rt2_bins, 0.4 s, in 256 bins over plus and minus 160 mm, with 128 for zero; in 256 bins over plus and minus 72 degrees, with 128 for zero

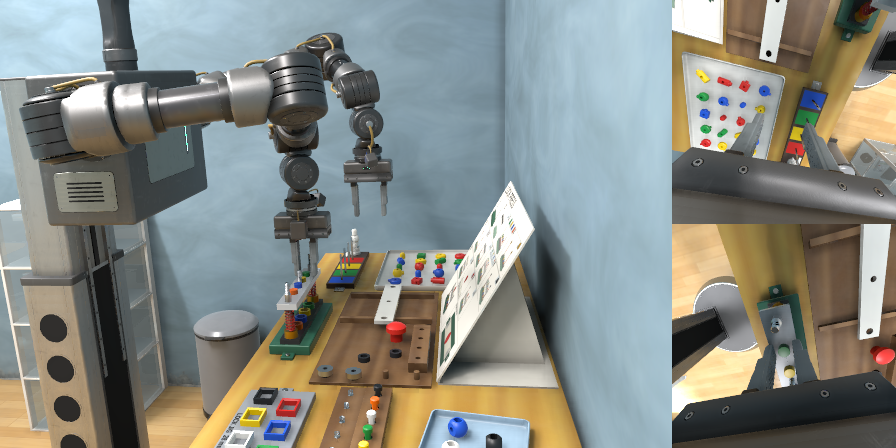R 383 44 109, 0 0 -100, 100 0 0, 24. L 493 279 181, 1 0 -100, -100 0 -1, 54. Base. Camera 687 -1191 502, -18 96 -23, 98 17 -6

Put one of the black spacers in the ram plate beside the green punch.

0 137 120 147 128 128 128 200 128 128 128 128 128 128 131 128 128 128
